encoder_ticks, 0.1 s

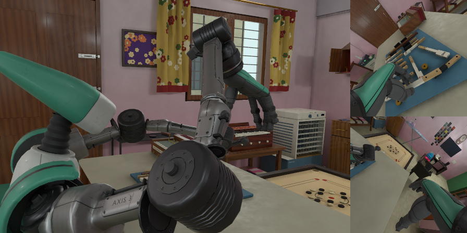R joints 142 56 -74 98 -88 106 -138, 482 -241 359, 0 0 -100, 100 0 0, 96, tips 15 -12 123, 21 106 124, 4 106 125, -13 107 122, -28 104 102. L joints 125 1 -118 51 95 -108 131, 636 104 80, 1 0 -100, 3 -100 0, 10, tips 15 -33 125, 24 -57 126, 6 -58 125, -9 -40 61, -21 -40 55. Torso joints 145. Base. Camera 49 -737 466, 46 88 -13, 89 -46 2
3663,2681,1204,3160,1050,3251,482,96,15,-12,123,21,106,124,4,106,125,-13,107,122,-28,104,102,3469,2064,710,2628,3127,814,3544,10,15,-33,125,24,-57,126,6,-58,125,-9,-40,61,-21,-40,55,145,0,0,2048

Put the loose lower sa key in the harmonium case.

3663,2680,1203,3159,1049,3250,483,96,15,-12,123,21,106,124,4,106,125,-13,107,122,-28,104,102,3509,2130,720,2645,3116,785,3502,0,16,-39,123,23,-54,125,6,-56,124,-10,-40,60,-21,-40,55,145,0,0,2048
